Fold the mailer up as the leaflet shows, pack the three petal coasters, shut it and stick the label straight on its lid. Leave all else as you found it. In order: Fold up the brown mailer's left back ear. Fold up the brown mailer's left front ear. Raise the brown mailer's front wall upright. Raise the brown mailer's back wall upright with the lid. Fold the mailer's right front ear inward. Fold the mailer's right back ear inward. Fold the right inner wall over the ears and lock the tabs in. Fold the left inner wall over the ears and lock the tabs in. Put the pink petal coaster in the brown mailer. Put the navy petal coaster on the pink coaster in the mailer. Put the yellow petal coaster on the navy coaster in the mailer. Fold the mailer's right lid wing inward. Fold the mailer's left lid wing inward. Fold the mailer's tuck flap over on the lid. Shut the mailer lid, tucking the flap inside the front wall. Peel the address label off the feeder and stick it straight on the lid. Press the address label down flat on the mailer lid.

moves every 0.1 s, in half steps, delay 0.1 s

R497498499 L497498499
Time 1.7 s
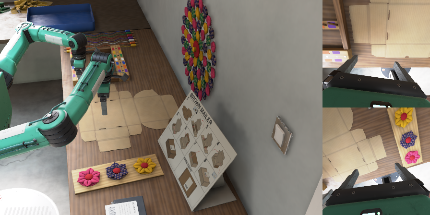C538 R451743561500600500507500400110e425701473 L408766647500600499506499400110e330725695

B500504502
B500515508
B500529516
B499542522
B499551527
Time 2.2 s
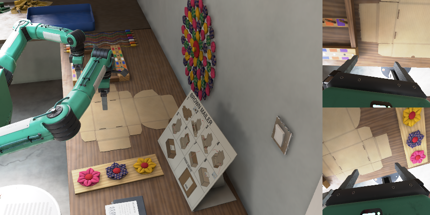C538 R448743583499600500512500401110e426701490 L400766666500600500512500401110e321725707

B499556530
B499556530
B498552527
B499543523
L499494492 B499532518
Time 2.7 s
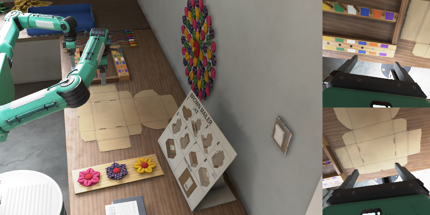C538 R438743625500600499522499402110e427701531 L382766703500600499522499402110e300725736

B500518511
hold
hold
hold
hold
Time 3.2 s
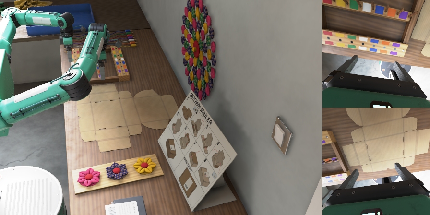C538 R438743628500600500523500403110e427701537 L381765705500600500523500403110e296725741

hold
hold
hold
R500498494
hold
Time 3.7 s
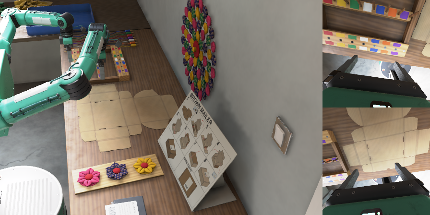C538 R438743629500600500523500403110e427701538 L381766706500600499523499403110e296725741

hold
R504512482503526503500 L541500478500476500460
R511524465504550507500 L586500456500454500460
R518530454505558509500 L606500445502448499460e617430483
R515530457505560509500 L605502447502446499460e615448478
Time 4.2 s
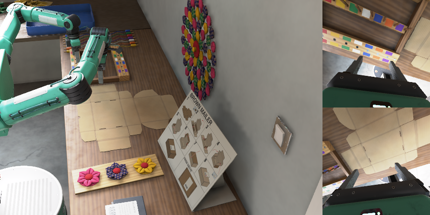C538 R440748623496600503493503400110e429703530 L396766699499600500548500412070e312713739

R509528463505560509500 L600502451499444498460e612452470
R509528463504558507500 L599500449499444498460e610454463
R512528460506558506500 L601500449499446498460e609460454
R513530458507558508500 L601502449501446497471
R514528459505558509500e500512449 L601500449501446497500
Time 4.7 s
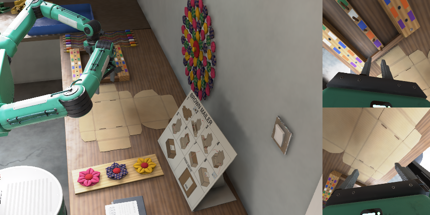C538 R444756613492599512440505420110e430707515 L424767686499600500586501449018e342702728

R512528460505558509500e498508452 L601500449499446498500
R512528460505560509500e498512450 L601502451499446498500
R512530460504558507500e496514451 L599502449501446497500
R511536465504552507500e496516457 L590512454501450497500
R509548470504544507500 L574528462501458497500
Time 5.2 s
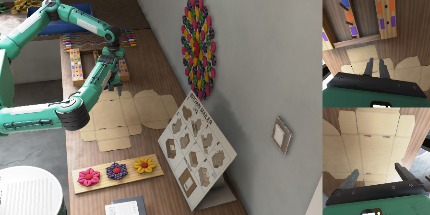C538 R448767602494598521405501467110e429710501 L454770673499600500600501500018e368699711

R504574482503528503500 L545562478499476498500
R500588494 L516584492499490498500e532538487
R498558501500502500500 L503560501
R496518501
hold
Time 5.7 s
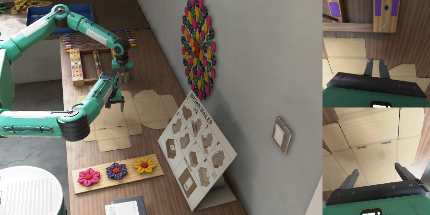C538 R449781600494597522403500476110e430717498 L458783671499600500600500508018e375705706

hold
L497498499
hold
hold
R497496499
hold
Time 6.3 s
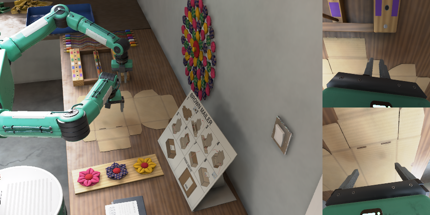C538 R449781600495597522403500476110e430717498 L458783671500600500600500508018e375705707

hold
hold
R497532499 L499528503
R498564501 L497554503500498500500
R498562501e506532506 L499552503
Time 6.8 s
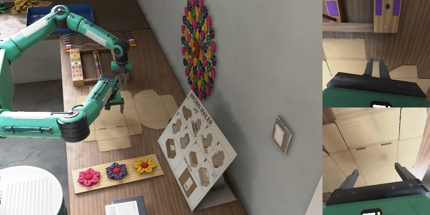C538 R449788600494597522403500476110e431721499 L458789671500600500600500509018e376708707

R500544500e504520505 L498536501
R497534499e504518505 L497524497
R497528499e503518503 L496520495
R497526499e503512508 L499512496
Re502514506
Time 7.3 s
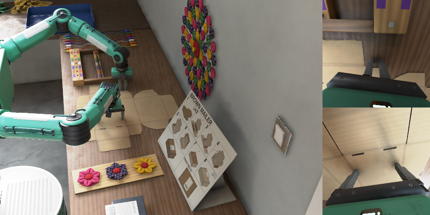C538 R449794600495597522403500476110e432723500 L458795671500600500600500509018e377711707

hold
hold
L506506485501510502500
R497528499 L510504473501520502500
L510500473499516490500e504496494
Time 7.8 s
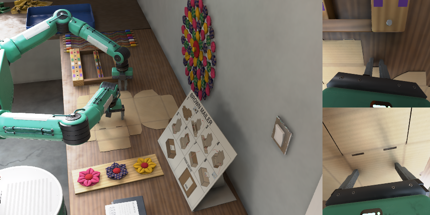C538 R449794600495597522403500476110e432724500 L459795669500600501600500501018e379712705

L506498485498508475500
L502496487498504469500
L502496487497502467500
L504496486497502467500e469502532
L503496484495502468500e471516533
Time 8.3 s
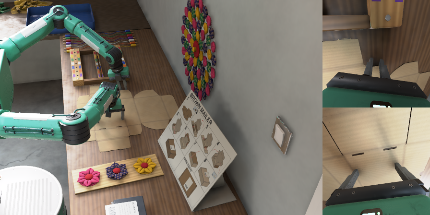C538 R449794600495597522403500476110e432724500 L459794669526596502596474500018e371708712

L503496484495502468500e471520533
L503496484497500467500e474522530
L502496482498498469500e476532529
L500496481497494472500e483544525
L500496481497486480500e494538515
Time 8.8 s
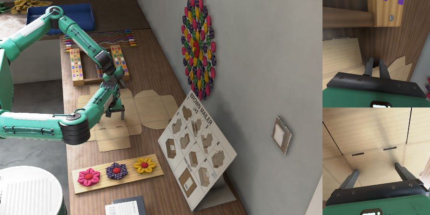C538 R449794600495598522403500476110e432724499 L460793668553584505584446504019e363715721

L499496479497478491500e513524495
L499496479497472497500e521524488
L497496480497472499500e521526488
L497496480497472499500e523534488
L499496479496476501500e518572496
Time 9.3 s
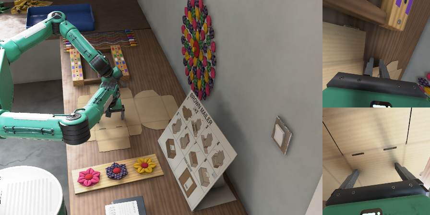C538 R449794600495598521403500476110e432723499 L459791667554581521577442527017e367722719

L505494477488498508500e504570505
L509494478480520515500e491528510
L511490477474528517500e490504508
L512488479472526518500e497510503
L510492480471520520500e502510499
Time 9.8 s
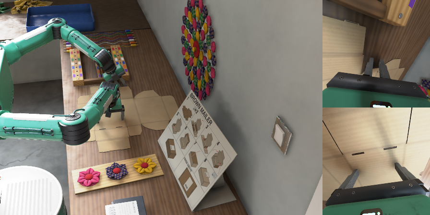C538 R449794600495598522403500477110e432723499 L461788663544590499587457525018e365731722

L506494481470514523500
L503496478469510526500
L502496474469508526500
L503498472467506526500
L502498470468504524500
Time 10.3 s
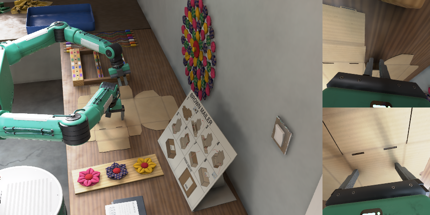C538 R449794600495597522403500477110e432724499 L462787656519592464596490525018e369735719

L504490463472502518500
L507484451476500510500
L510496437487500505500
L514512430496500501500e536508464
L517532433e536512462
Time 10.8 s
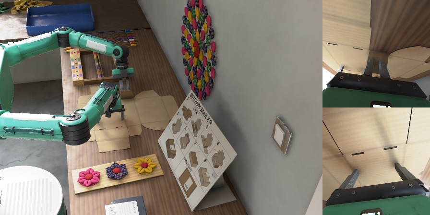C538 R449794600495597522403500477110e432723499 L465786641512587452597500524018e376739712

L515544444e531516466
L506532468
L501504491502500499500
L498466505511500502500
L494434513523500507500
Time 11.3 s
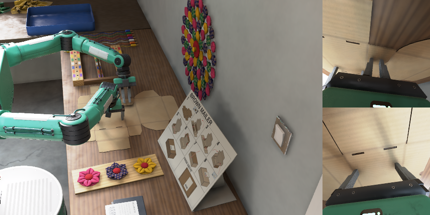C538 R449794600495597522403500477110e432723499 L466786636511590457597500525018e380739708

L472432518530500507500
L445450523530500507500
L417472530528500507500e468450530
L399488532523500507500e457458540
L391504535522496507500
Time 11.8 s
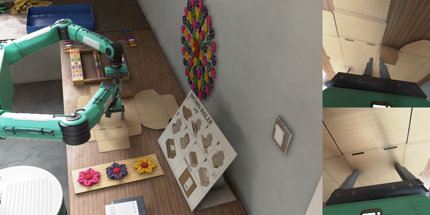C538 R449794600495597522403500477110e432723499 L449777642506598480597499525018e375724713

L393512534519494506500
L394524536515492506500
L397530539511490507500
L398534541511488507500
L399536539510488505500e440504540
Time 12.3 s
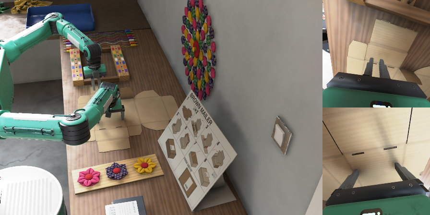C538 R449794600495597522403500477110e432723499 L420783652502600495594500533018e359723725

L410534533508490504500
L426532525508492504500
L456532515
L487530505501498502500
L499530498
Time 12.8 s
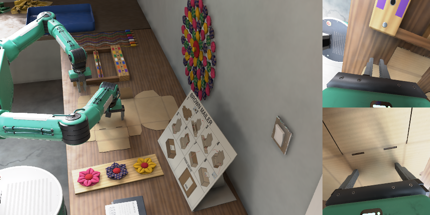C538 R449794600495597522403500477110e432723499 L404792658500600500592500539018e349726731

L501528497
L502516499
hold
hold
L503508484e519442483
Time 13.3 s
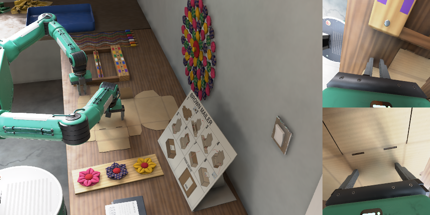C538 R449794600495597522403500477110e432723500 L404795657500600500592500539018e349728731

L504506482501496497500e528384465
L504508469500496500500e540352438
L503510465e548322399
R497530503 L509504484499492498500e536318376
L513500494494488506500e517410431
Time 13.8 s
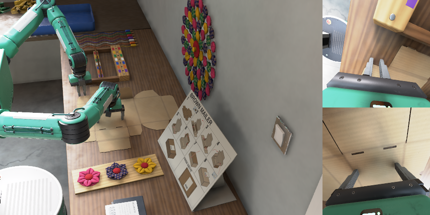C538 R449794600495598521403500476110e432723500 L403795655499600501590500543019e358686711

L513498495487492519500e508514504
R495530504 L511498494483496525500e506558536
L508498493483496525500e511564532
L508498491484498527500e514556523
L507498489482498527500e518554515
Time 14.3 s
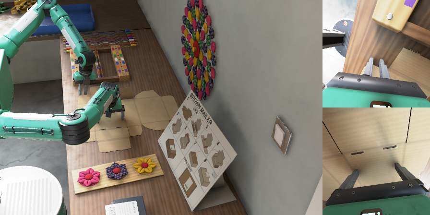C538 R449794600495598521403500476110e432723499 L404794654472595488585530543019e360696716

L507498489484500527500e519556513
L504498488484502527500
L504498488484502527500
L504498486485506524500e527546497
L504498488491516516500e526544495
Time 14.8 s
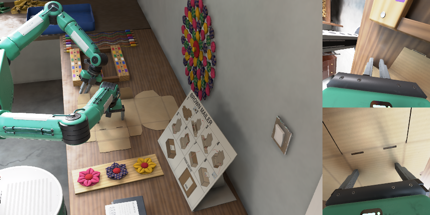C538 R449794600495598521403500476110e432723499 L404792654450584479577554535018e366708717

L506498487494524508500
L506498487497530503500
L506496487496530501500
L506494487497530499500
L506494485497528497500
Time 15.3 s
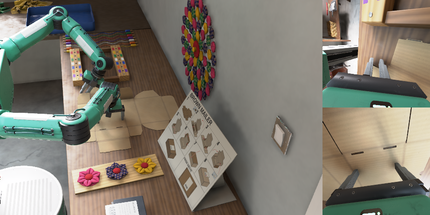C538 R449794600495598521403500476110e432723499 L405791654442581493581558512018e372710712

L504490480492506488500
L500486475486482477500
L498486475482474472500
L498488475482474472500
L500490477483480470500
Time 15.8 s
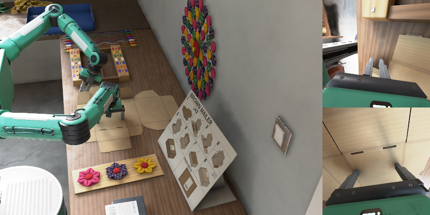C538 R449794600495598521403500475110e432723499 L405788650461590479589543517018e362709720

L504492480482486466500e448500535
L507494478481490464500
L509494476481492462500
L510496473481494462500
L512496473481496464500
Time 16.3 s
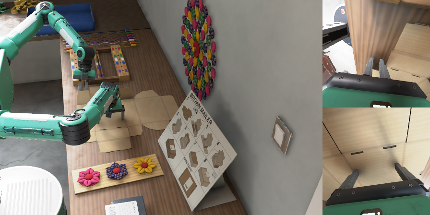C538 R449794600495598521403500475110e432723499 L407787643496592462597513521018e348711729

L515490463482498472500
L515484452483500481500
L517494439488500489500e532496483
L517512431
L515534432
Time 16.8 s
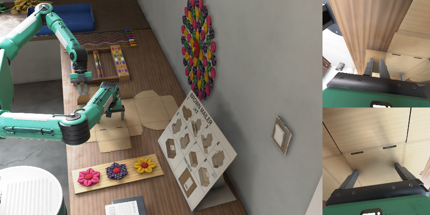C538 R449794600495598521403500475110e432724499 L411786629511587451598500521018e352712727

L510544444
L506530468
L501504491502500499500
L500462506513500502500
L498428513525500506500e503424472
